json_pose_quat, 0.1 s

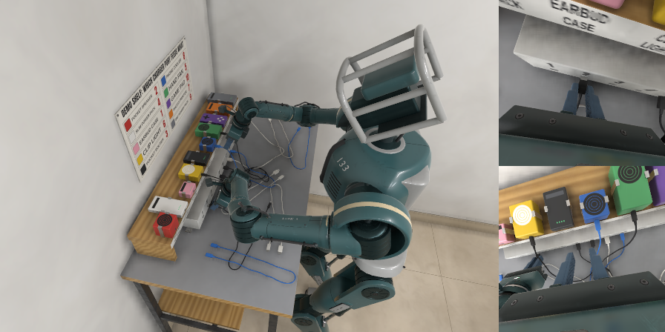R 533 -246 200, 42 -2 -91, -1 -100 1, 28. L 546 -56 33, 52 2 -86, 3 -100 -1, 15. Base. Camera 218 692 1060, 17 -69 -71, -97 -23 -1
{"right": {"position": [0.533, -0.246, 0.200], "rotation": [0.007, 0.976, -0.006, 0.216], "gripper": 0.028}, "left": {"position": [0.546, -0.056, 0.033], "rotation": [0.006, -0.963, -0.012, -0.268], "gripper": 0.015}, "base": [0.000, 0.000, 0.000]}

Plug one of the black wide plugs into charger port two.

{"right": {"position": [0.534, -0.246, 0.200], "rotation": [0.006, 0.976, -0.006, 0.215]}, "left": {"position": [0.557, -0.056, 0.033], "rotation": [0.005, -0.962, -0.012, -0.273], "gripper": 0.000}}
